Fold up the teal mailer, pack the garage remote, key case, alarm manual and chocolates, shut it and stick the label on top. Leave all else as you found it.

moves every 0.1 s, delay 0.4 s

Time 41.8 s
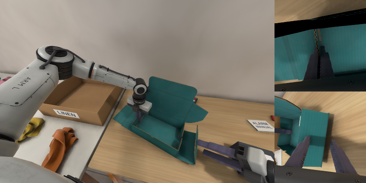C537 R572613294451562561555577467069e632543188 L503628337500600500585500448003e437528322

R490500507
R480498513
R473496517e504497532
R471496518499499499500
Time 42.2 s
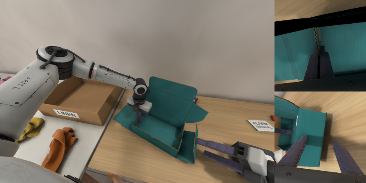C537 R572613294450562561555577467069e632543188 L503628337500600500585500448002e437527322

R469497519498499498500
R470498519496499498490
R479500515494498496500
R489503509493497494500
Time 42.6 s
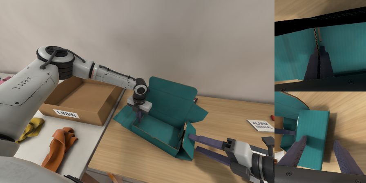C537 R562611300451562561555577467069e633543200 L503628337500600500585500448002e438528322

R494503507492496494500
R495504506492496494494
R498506506491497493500
R500507505489497492497
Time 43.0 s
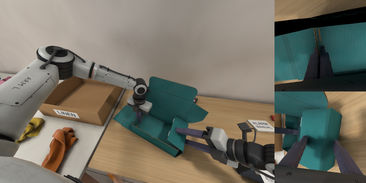C537 R553610306453569554561570463060e632542215 L503628337500600500585500448002e438528322

R501508505488497492500
R501509505489497492500
R501509504489497492500
R501509503488497491497
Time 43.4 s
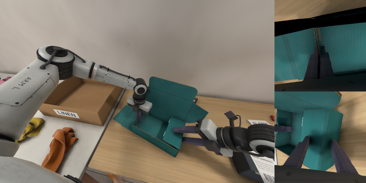C537 R551612307458581541570558457053e629538227 L503628337500600500585500448002e438528322

R501512504489498489500
R502516505490499487500e477491535
R502518504489500486500e473490536
R503518504489500485488
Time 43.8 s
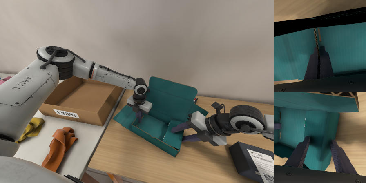C537 R551615308469592522579538452050e624534240 L503628337500600500585500448002e438528322

R505520503490500485500
R504521504492500486495
R504517502495500491500
R503510501499500498482
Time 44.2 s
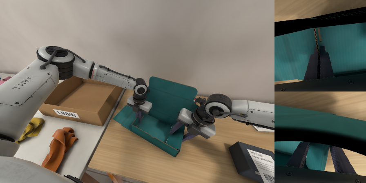C537 R553622309490599506585512448039e612530255 L503628337500600500585500448002e437528322

R504504500
R502502500501500501490
R504501499501500500490
R505501498500500500490
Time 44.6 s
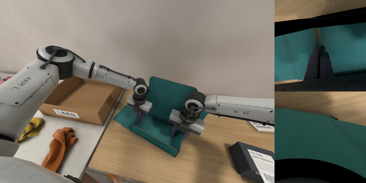C537 R555627309500600499585500448024e605531262 L503628337500600500585500448002e437528322

R503501499500501500490
hold
hold
R501500501500500500494
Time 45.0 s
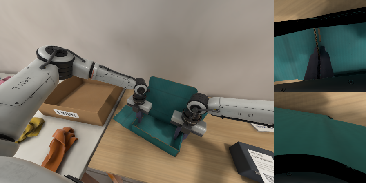C537 R556627309500600500586500448017e606531261 L503627337500600500585500448002e438527322

R501500501500500500494
R500500501500500500495
R500500501500500500495
R500500501500500500495
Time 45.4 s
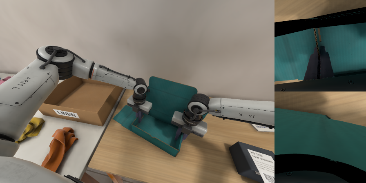C537 R556627308500600500585500448011e607531261 L503627337500600500585500448002e437527322

hold
hold
hold
hold
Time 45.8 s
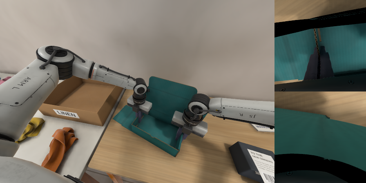C537 R556627308500600500585500448009e607531261 L503627337500600500585500448002e437527322

L499510499500500501521
hold
hold
hold
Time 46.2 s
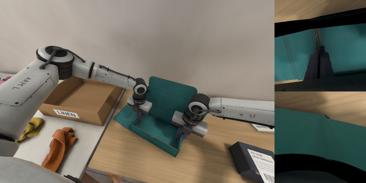C537 R556627308501600500585499448008e606531261 L503627337500600500585500448002e437527322

hold
hold
L504509496
L504498496
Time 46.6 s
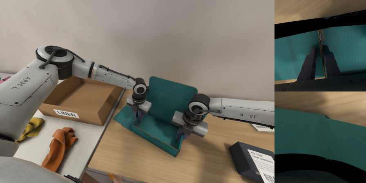C537 R557627308501600500585499448008e607531260 L502627338499600501585501448020e437527322

L504483496
L501464499e494481496
L501452499500500499500e492475494
L504453495501501497500e489474492
